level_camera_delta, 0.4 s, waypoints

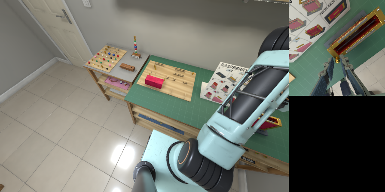R 658 560 227, 0 100 1, 66 0 -75, 22. Base. Camera 719, 0 85 52, 100 0 0

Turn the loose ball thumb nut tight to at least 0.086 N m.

R500500500501391499500 B500499500
